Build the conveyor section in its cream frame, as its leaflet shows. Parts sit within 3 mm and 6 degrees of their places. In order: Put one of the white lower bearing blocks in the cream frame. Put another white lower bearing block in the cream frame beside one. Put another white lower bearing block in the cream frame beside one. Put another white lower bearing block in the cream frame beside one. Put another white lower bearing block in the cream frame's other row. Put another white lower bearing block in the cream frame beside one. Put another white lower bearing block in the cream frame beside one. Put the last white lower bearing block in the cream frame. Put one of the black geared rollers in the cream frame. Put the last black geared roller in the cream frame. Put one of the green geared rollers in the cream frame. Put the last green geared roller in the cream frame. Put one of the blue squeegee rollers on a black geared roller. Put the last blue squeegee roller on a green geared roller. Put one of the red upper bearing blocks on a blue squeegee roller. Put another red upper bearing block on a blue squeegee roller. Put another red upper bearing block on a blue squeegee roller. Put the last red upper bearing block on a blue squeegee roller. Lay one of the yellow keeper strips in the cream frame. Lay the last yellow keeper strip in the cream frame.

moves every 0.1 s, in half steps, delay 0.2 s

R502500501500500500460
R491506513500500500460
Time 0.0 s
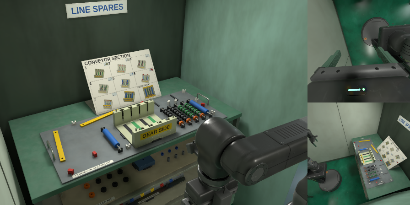C530 R532638348500600500588500548110e620564372

R475514531500500500460
R456524552
R442532567500498500460
R435536577500498500460
R433538580502498501474
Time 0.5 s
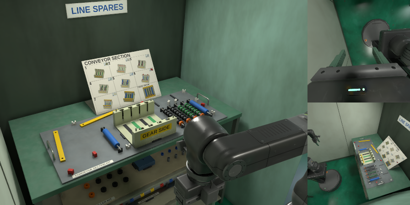C530 R524643358501600500587500549062e613563368

R433538580502498501500
R434538578
R434538578500496500500
R434538578
R433538580500498503500
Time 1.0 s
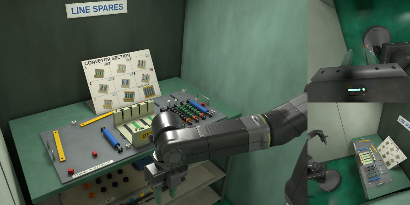C530 R506653378501600500586499551036e593565367

R436538580500498503500
R436536580502498501500
R434536578502498501500
R435536577502498501500
R435538577502498501500
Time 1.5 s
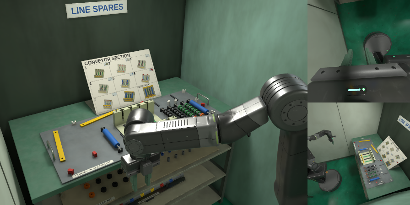C530 R488664399501600499585500552036e570572373

R439536575502498501500
R444532568500498500500
R457524553
R470516535
R484506518
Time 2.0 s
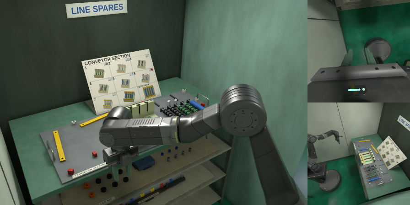C530 R472673418501600499584499554036e552583382

hold
hold
hold
R503500500
hold
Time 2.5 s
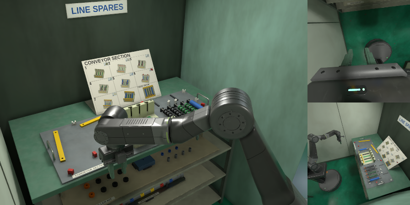C530 R470674420501600500584500554036e549585384

R506498499
hold
hold
hold
hold
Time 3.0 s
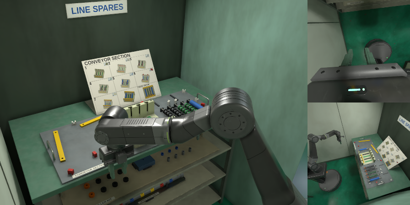C530 R470674420501600500584500554036e549585384

B505500500
B513500500
B522501500
B531501500
B539502499
B546502499
B551502499
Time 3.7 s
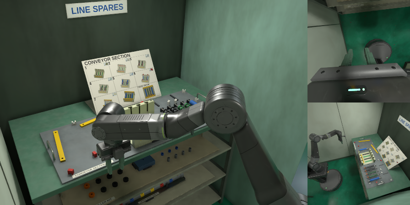C530 R465674429501600500584500554036e543585395

B557502500
B562502500
B566502500
B569503499
B571503499
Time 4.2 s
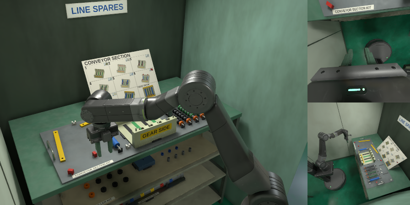C530 R450674455501600500584500554036e527585422

B572503499
B571502500
B569502499
B566502499
R504498498 B563503499
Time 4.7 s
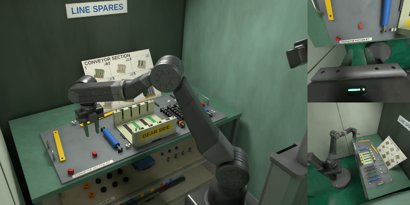C530 R430674489501600500585500553036e508585455

B558503500
B552502500
B546501500
B539501499
B531501499
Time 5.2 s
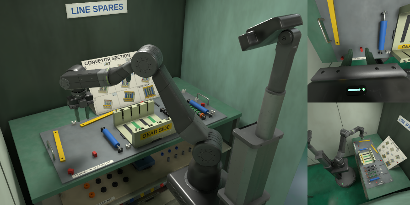C530 R414674516501600500585500553036e493585480

B523501500
B514501500
B506501500
hold
hold
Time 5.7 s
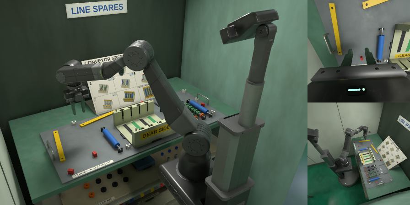C530 R408674528501600500585500553036e487585490

hold
hold
R491512520500502500500
R477526543
R464544565500506500500
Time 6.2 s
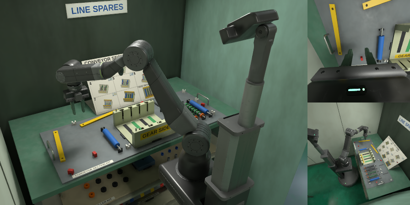C530 R408674528501600500585500553036e486586491

R458552578500510500500
R454558583502510501500
R455560581500510503500
R458562578500510503500
R459566576502508501500
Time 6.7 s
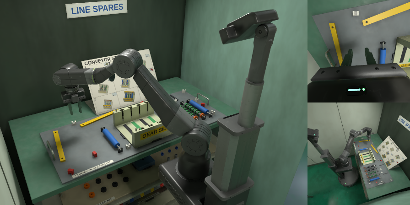C530 R397687547501600500588499547036e471603503

R462568568502508501500
R468566556500508503500
R482552536500506503500
R493536517
R498516503
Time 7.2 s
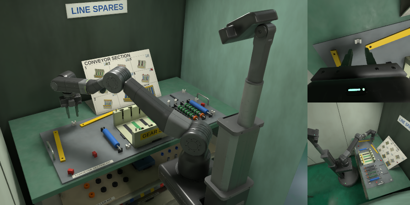C530 R386706565500600500592500540036e460625514

R500504500
hold
hold
hold
hold
R504496498
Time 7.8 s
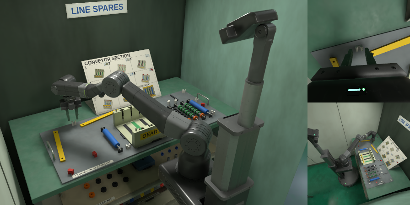C530 R385709566500600500592500539036e460627514

R504494498
hold
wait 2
R503512500
R503524500
R504530498500498497500
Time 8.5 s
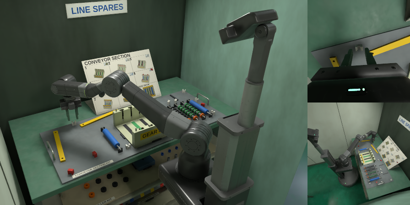C530 R385709566500600500592500539036e460627514

R504526498
R503516500500500500500
R503502500
hold
hold
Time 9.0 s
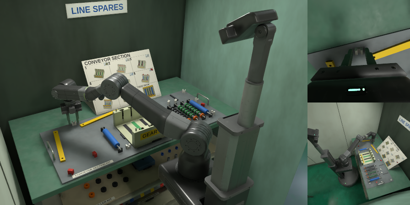C530 R386715566501600500592500540036e458630515

R501498498500500500464
hold
hold
hold
hold
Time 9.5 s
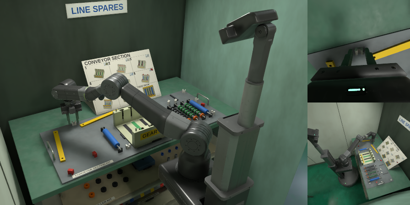C530 R386715565501600500592499540036e458630515

hold
R504494501
R514476500
R529456501497498500500
R553442501496496499500
R574438503492494497500
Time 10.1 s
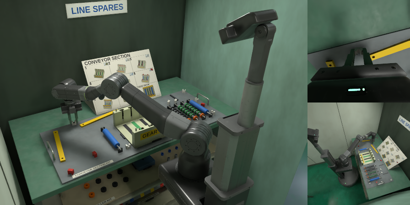C530 R388711566501600499591500540023e461625515

R585436504491494496500
R591440503490494493500
R593444504490494493500
R594448502492494494500
R595452503492494494500
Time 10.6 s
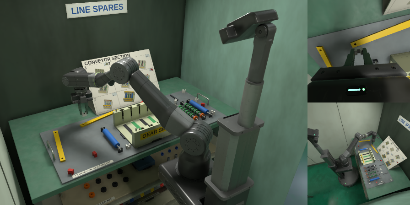C530 R407697567504600492589500545023e474606516

R598456503492494494500
R600460504489494495500
R600464504490494493500
R603470503492494494500
R603480503492494494500
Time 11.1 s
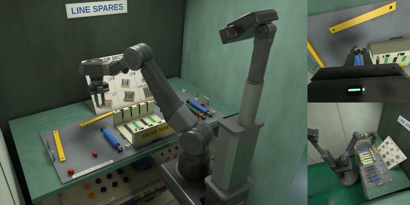C530 R433685568509598484587500550023e490592516

R590498504492494494500
R571516503493494495500
R543526501
R522524500
R506516499
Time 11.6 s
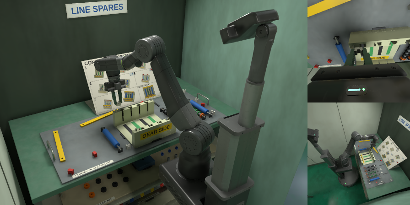C530 R455685569514597478584500554023e499586517

hold
hold
R501498498500500500500
R503500500
R504508498
R504514498
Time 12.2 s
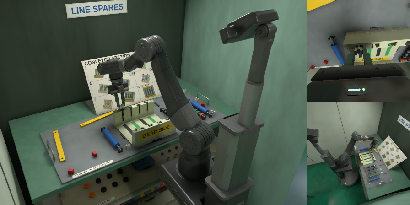C530 R456688569514597478584500554023e498587517

R503512500502500501500
R502506501507500505500
R501502498518500510500
R502500497524500514500
R502502497525500517500
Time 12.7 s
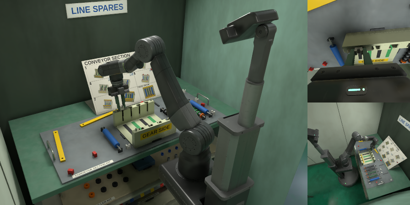C530 R457691569512598482584500554023e499585516

R504506498523500516500
R504508498515500510500
R502508497
R501506498
hold
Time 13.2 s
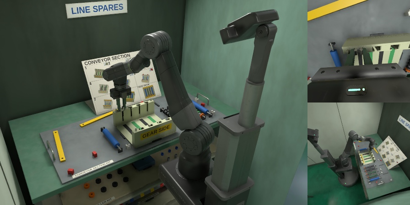C530 R457693568500600500584500554023e504580510

hold
hold
R502498497500500500513
hold
R503500500
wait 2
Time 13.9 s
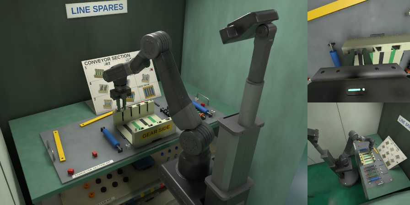C530 R457693568501600500584500554026e504580510

R501498498
hold
hold
hold
R505478506500498500500
R513462516500494500500
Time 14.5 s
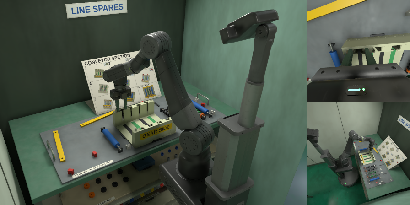C530 R457693568501600499584500554036e504580510

R529466539500486500500
R541484563500478500500
R551506580500474500500
R555522585500472500500
R555534585500470500500
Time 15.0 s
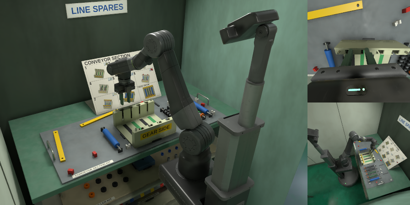C530 R465688581501600499575500566036e507581515

R552542583500470500500
R551548580502470501500
R550550579502472501500
R547550572503474500500
R540548562501476498500
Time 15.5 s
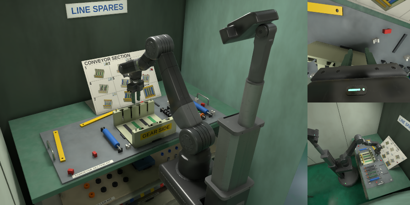C530 R478700603500600499554501584036e508590532

R529538542500484500500
R517526524
R506510509503498500500
R502502501
R501498498
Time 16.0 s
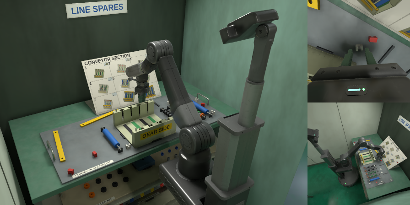C530 R485709614501600499543500590036e509598542

hold
R501500498
R502512497499500502500
R502524497
R504528498
R501526498
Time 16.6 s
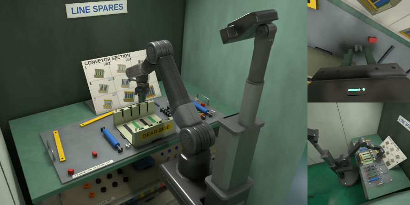C530 R485711614500600499543500590036e508599543

R501516498
hold
hold
R501496498502500501464
hold
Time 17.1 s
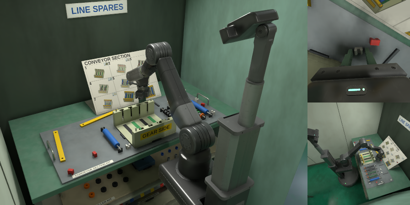C530 R485715614500600499543501590036e508601544

R501498498500500500500
hold
R500496497
R500480497
R497458493500502500500
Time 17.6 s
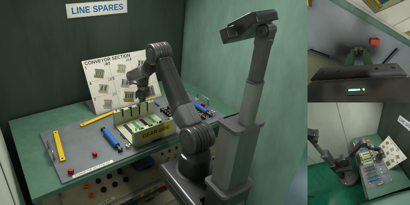C530 R485715614500600500543500590023e508600544

R491438474498512496500
R482430456495522489500
R475432441492528487500
R474438433492530487500
R473442427489532488500
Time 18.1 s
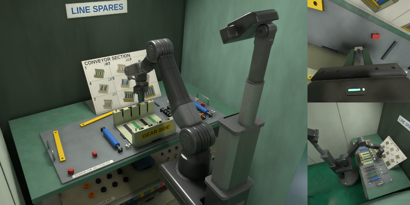C530 R482702608505600497553500585023e508593535

R470446425488532489500
R466452423488530489500
R466460420488530489500
R468474424490528490500
R474488436492522494500
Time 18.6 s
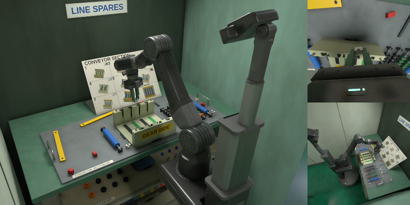C530 R474688588513598486575500566023e506586524

R483504459492514497500
R493514478
R499512492498502499500
hold
R501500498
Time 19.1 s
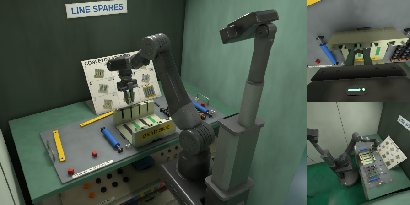C530 R469687576515596477584500555023e504586521

hold
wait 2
R502508501502500501500
R502514501503500502500
R502512501505500503500
R500504500508500506500
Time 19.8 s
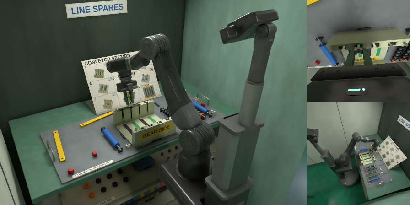C530 R468689576515597478584500555023e503586521

R500502500516500511500
R502502497523500516500
R502502497526500518500
R502504497523500516500
R504508498513500509500
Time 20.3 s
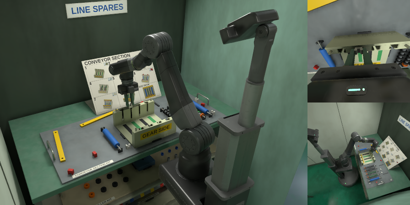C530 R468691576505600492584500555023e508581515

R504512498
hold
R501502498
hold
hold
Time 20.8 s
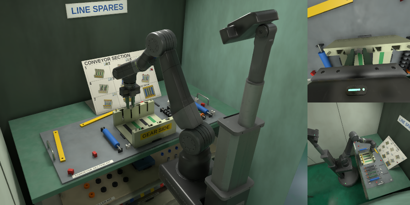C530 R469693576500600500584501555023e509579513

hold
R503498500500500500513
hold
hold
hold
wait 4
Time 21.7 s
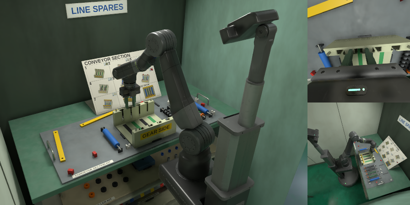C530 R469693576500600500584500555036e509579513

R511480508
R524464524502502501500
R546462549502510501500
R564472569502518501500
R576486580503522502500
R578494581504522501500
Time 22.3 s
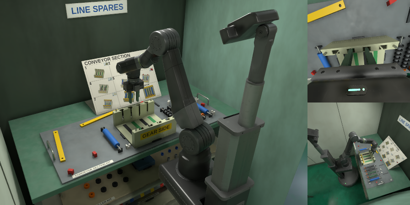C530 R477686586499600501587501549036e514578516

R578498581504522501500
R576502583504524501500
R576506583504524501500
R576508583503524500500
R578510581503524500500
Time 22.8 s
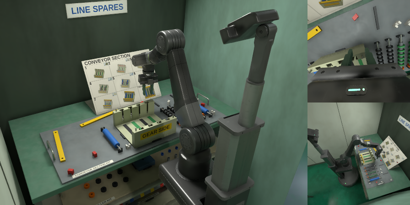C530 R498686608498600504596501529036e521582528

R576512580504524501500
R576514580504522501500
R575516582504522501500
R575518582506524499500
R576518580506524499500
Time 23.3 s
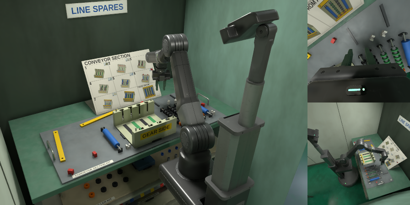C530 R518690631499600507600501508036e528592543

R576518580506524499500
R576520580506524499500
R574522579503524500500
R574524579503522500500
R574528579506522499500
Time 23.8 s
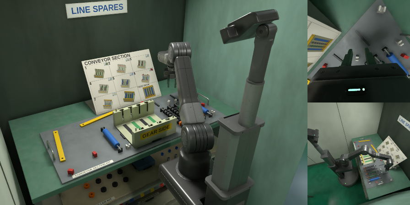C530 R538696653501599510599500485036e535607559

R571530577506522499500
R566534570504520498500
R557536562504518498500
R539532542
R523524523503504500500
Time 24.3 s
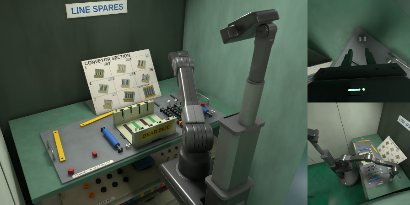C530 R557705673504599512594500467036e543633574

R509510509
R502502501
hold
R498498496
hold
hold
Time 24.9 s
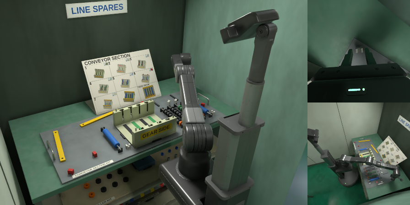C530 R560709676505599513594500465036e545641577

hold
hold
R498498496
R496498495
hold
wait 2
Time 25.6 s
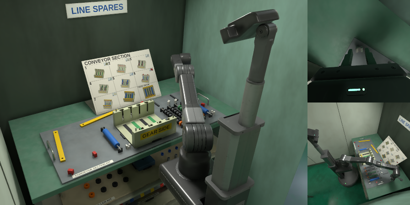C530 R559709676505599513594500465036e545640577

R499510494
R500522493
R500526493
R501524496
R500514497
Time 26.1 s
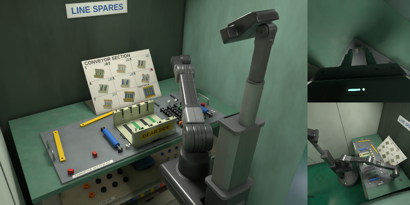C530 R559713675505599513594500465036e545640577

hold
hold
R500498497500498500464
R500498497
hold
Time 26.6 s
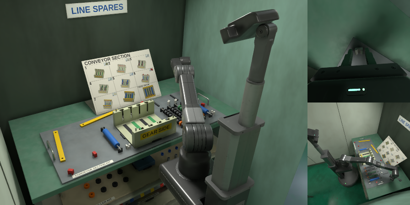C530 R559715676505599513594500466036e545641577

hold
hold
hold
R497494493
R485478482
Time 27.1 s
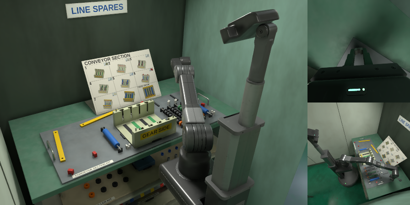C530 R560715676505599513594500466023e545641577

R471458468498498499500
R455446446497488500500
R440448429494480501500
R432450419493476503500
R428454418492476501500
